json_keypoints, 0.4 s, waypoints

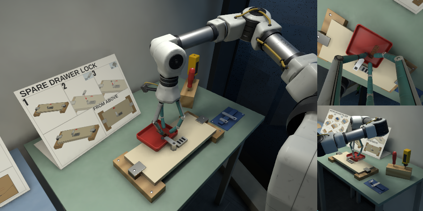R 471 -42 87, 0 1 -100, 4 -100 -1, 28, tips 0 -20 199, 17 10 200, -18 10 200. Base. Camera 83 406 625, 56 -59 -58, -71 -71 3
{"arm": {"points": [471.1, -42.6, 207.3, 469.5, -18.1, 87.4, 471.6, -65.7, 87.2], "thumb": [0.0, -20.4, 199.3], "index": [17.3, 10.0, 199.8], "middle": [-17.7, 10.1, 199.7]}, "base": [0.0, 0.0, 0.000]}

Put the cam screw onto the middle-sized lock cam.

{"arm": {"points": [472.1, -46.5, 199.8, 466.6, -22.5, 80.0, 476.1, -69.0, 79.7], "thumb": [0.0, -20.1, 199.3], "index": [17.2, 9.8, 199.7], "middle": [-17.8, 10.2, 199.7]}, "base": [0.1, -0.1, 0.000]}
